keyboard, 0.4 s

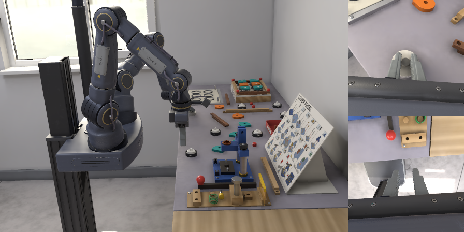R 5 545 1230, 0 100 0, -4 0 -100, 24. L 68 741 2128, 58 62 53, 68 0 -73, 17. Base. Camera 772, -2 34 94, 100 5 0

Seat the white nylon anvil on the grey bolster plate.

L> d1 r31 s9 e1 x17
